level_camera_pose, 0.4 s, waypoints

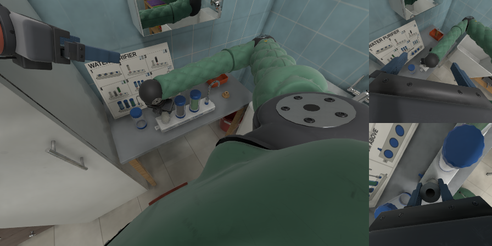R -95 553 439, 9 93 35, 96 0 -27, 38. L -191 161 290, 40 59 70, 87 0 -49, 110. Camera 665, 0 83 55, 100 0 0
R476638360509593535596500473038 L452540323540559570587500451110

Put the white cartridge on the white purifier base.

R476640360509593535596500473028 L452540322540559570587500451110
